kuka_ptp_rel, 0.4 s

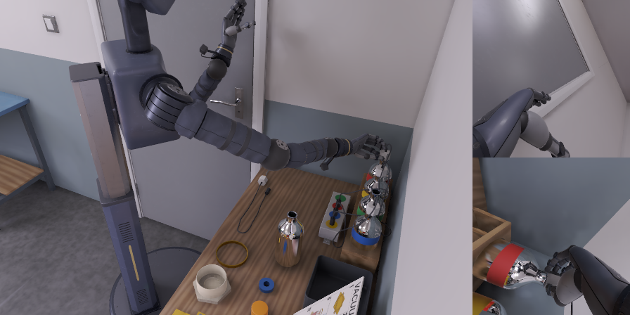R joints 58 22 -73 45 -36 -31 32, 817 -290 231, 68 -69 -27, 72 69 7, 22, tips 7 30 122, 25 62 124, 4 72 127, -14 63 121, -28 64 110. L joints 30 12 -40 133 -86 -56 142, 447 111 695, 68 -35 64, -1 -89 -46, 96, tips 15 12 123, 21 -106 124, 4 -106 125, -13 -107 122, -28 -104 102. Torso joints 796. Base. Camera -113 -1081 987, 33 75 -57, 92 -40 0

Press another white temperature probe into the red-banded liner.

R: PTP_REL {A1 -0.60, A2 -0.93, A3 0.25, A4 -2.71, A5 -3.40, A6 1.24, A7 3.34}
R: GRIP(7.4)
R: SET_index({index_x 0.0, index_y 3.3, index_z 2.3})
R: SET_middle({middle_x -0.4, middle_y 2.7, middle_z 2.0})
L: PTP_REL {A1 -0.34, A2 0.28, A3 0.03, A4 0.63, A5 -0.06, A6 -0.06, A7 -0.08}
